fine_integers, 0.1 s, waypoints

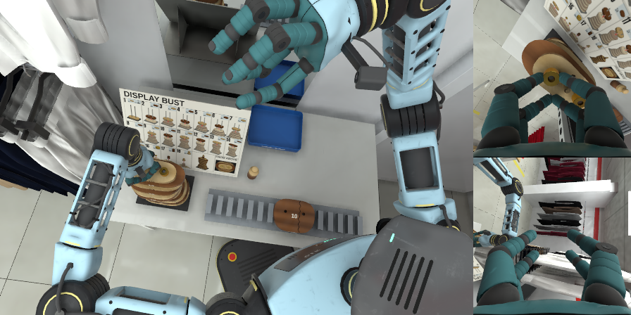R 366 141 766, -12 96 -25, -2 25 97, 44, tips 19 -30 131, 19 30 131, -19 30 131, -19 -30 131. L 469 332 271, 0 1 -100, 25 -97 -1, 18, tips 19 16 130, 19 -18 130, -19 -6 126, -19 6 126. Base. Camera 203 226 1006, 28 -20 -94, -35 -93 9
36574,14144,76643,1271,-24213,-18649,4417,1856,-3046,13125,1857,2991,13123,-1857,2982,13083,-1857,-2989,13093,46911,33229,27146,-31107,-3878,-14,1780,1895,1575,13022,1857,-1825,13027,-1857,-555,12582,-1857,584,12597,0,0,0

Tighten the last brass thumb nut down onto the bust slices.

36623,14209,76663,1339,-24187,-18582,4498,1856,-3043,13129,1857,3038,13124,-1857,3032,13076,-1857,-3049,13074,46970,33439,27174,-31289,-2109,-11,368,1890,-338,12223,1857,782,11786,-1857,785,11795,-1857,-886,11758,-19,-4,4
